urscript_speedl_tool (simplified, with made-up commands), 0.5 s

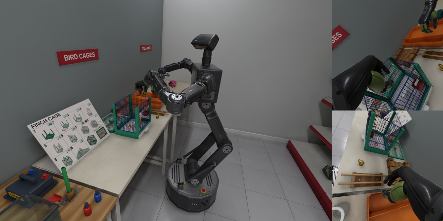R -67 510 1553, 11 99 0, -74 8 -67, 18, tips 15 31 124, 24 64 125, 6 64 125, -10 40 65, -22 39 58. L -158 395 1168, -17 97 19, 63 25 -73, 10, tips 15 -29 124, 15 -65 125, 7 -43 74, -10 -40 66, -21 -39 60. Base. Camera 691, 2 41 91, 100 -5 0

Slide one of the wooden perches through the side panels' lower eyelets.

right: speedl(in_tool([0.048, 0.105, 0.153, 0.08, 0.04, -0.70]), a=5)
right: rq_move(197)
right: set_thumb([0.001, -0.010, 0.003])
right: set_index([-0.001, 0.006, 0.002])
right: set_middle([0.000, 0.004, 0.004])
right: set_ring([0.000, 0.000, 0.003])
right: set_little([0.002, -0.001, 0.003])
left: speedl(in_tool([-0.002, 0.000, -0.001, 0.02, -0.01, -0.05]), a=5)
left: rq_move(227)
left: set_thumb([0.000, 0.000, 0.000])
left: set_index([0.000, 0.000, 0.000])
left: set_middle([0.000, 0.000, 0.000])
left: set_ring([0.000, 0.000, 0.000])
left: set_little([0.000, 0.000, 0.000])
set_base([0.000, 0.000, 0.000])
